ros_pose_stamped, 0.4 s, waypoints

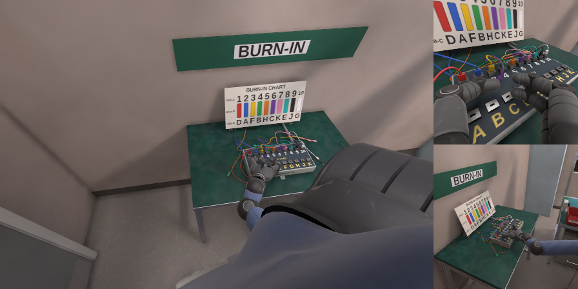R 467 -616 88, 46 -80 -38, -86 -51 2, 20, tips 0 -22 159, 15 20 160, -15 20 160. Base. Head -35 50. Camera 116 -48 952, 53 -37 -77, -57 -82 0
pose: {position: {x: 0.4666, y: -0.6155, z: 0.0877}, orientation: {x: 0.726, y: -0.406, z: 0.477, w: 0.283}}
gripper: {position: 0.0199}
thumb: {thumb_x: 0.0000, thumb_y: -0.0220, thumb_z: 0.1586}
index: {index_x: 0.0152, index_y: 0.0205, index_z: 0.1598}
middle: {middle_x: -0.0152, middle_y: 0.0203, middle_z: 0.1602}
base: {forward: 0.0000, left: 0.0000, turn_left: 0.000}
head: {pan: -0.610, tilt: 0.874}

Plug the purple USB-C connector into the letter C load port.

pose: {position: {x: 0.4779, y: -0.6286, z: 0.0900}, orientation: {x: 0.817, y: -0.369, z: 0.439, w: 0.059}}
gripper: {position: 0.0218}
thumb: {thumb_x: 0.0000, thumb_y: -0.0227, thumb_z: 0.1585}
index: {index_x: 0.0152, index_y: 0.0216, index_z: 0.1597}
middle: {middle_x: -0.0152, middle_y: 0.0213, middle_z: 0.1602}
base: {forward: 0.0001, left: 0.0000, turn_left: 0.000}
head: {pan: -0.607, tilt: 0.873}
